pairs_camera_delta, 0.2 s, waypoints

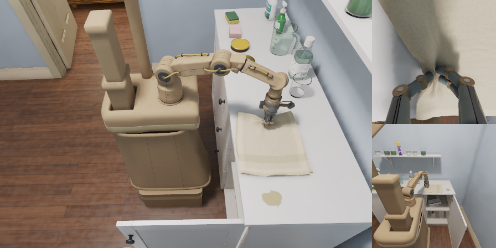R 344 -13 1096, 4 63 78, -5 78 -62, 3, tips 0 -7 119, 10 8 121, -10 13 122. Camera 1749, -4 -61 -79

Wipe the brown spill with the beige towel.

position x=+0 y=+1 z=+2 rotation rx=+0.1 ry=-0.1 rz=+0.1 grip=-3 thumb thumb_x=+0 thumb_y=+19 thumb_z=-11 index index_x=+0 index_y=-15 index_z=-7 middle middle_x=+0 middle_y=-20 middle_z=-8
